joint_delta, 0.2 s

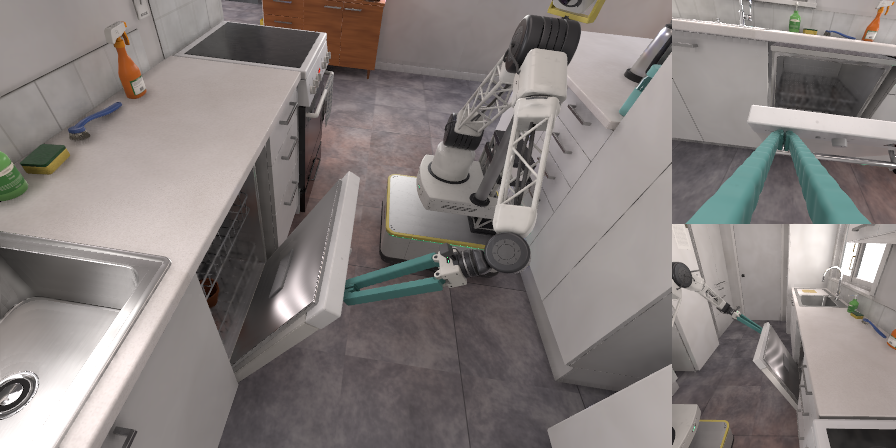R joints -84 41 91 116 -63 -56, 479 912 685, 81 0 -59, 0 -100 0, 0. Torso joints 117. Camera 502 1442 1472, 5 -71 -71, -99 -13 7

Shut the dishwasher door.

R527495487475500482501
